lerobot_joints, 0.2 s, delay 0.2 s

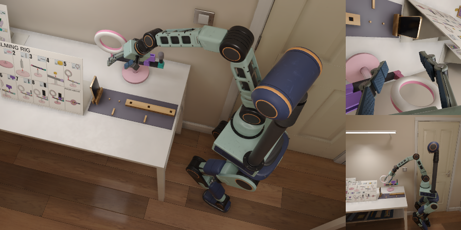R joints -14 18 -6 105 27 23 32, 634 140 225, 55 24 -80, 53 64 56, 74. Torso joints 285. Base. Camera -65 740 1511, 25 -37 -89, -81 -59 2
{"j1.pos": -14.1, "j2.pos": 18.2, "j3.pos": -5.9, "j4.pos": 105.0, "j5.pos": 27.4, "j6.pos": 23.3, "j7.pos": 31.6, "grip.pos": 54, "t1.pos": 284.9, "forward.pos": 0.0, "left.pos": 0.0, "turn_left.pos": 0.0}

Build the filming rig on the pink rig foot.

{"j1.pos": -14.0, "j2.pos": 23.4, "j3.pos": 0.1, "j4.pos": 99.1, "j5.pos": 16.9, "j6.pos": 20.2, "j7.pos": 9.7, "grip.pos": 59, "t1.pos": 284.9, "forward.pos": 0.1, "left.pos": 0.0, "turn_left.pos": 0.0}
